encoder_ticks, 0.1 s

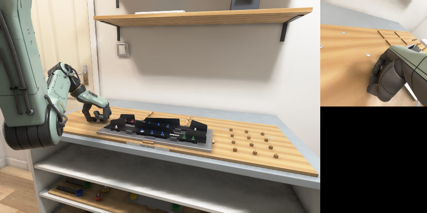R joints -53 9 102 -38 -101 81, 466 311 9, 7 10 -99, 81 -59 0, 1, tips 22 40 129, 25 69 131, 8 52 89, -13 49 80. Torso joints 679. Base. Camera -8 -375 312, 78 56 -27, 59 -81 3
1444,2149,3211,1619,899,2965,1,22,40,129,25,69,131,8,52,89,-13,49,80,679,0,0,2048

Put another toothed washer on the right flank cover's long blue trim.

1444,2150,3214,1619,896,2962,0,22,41,128,25,68,130,8,52,86,-13,49,77,678,0,0,2048
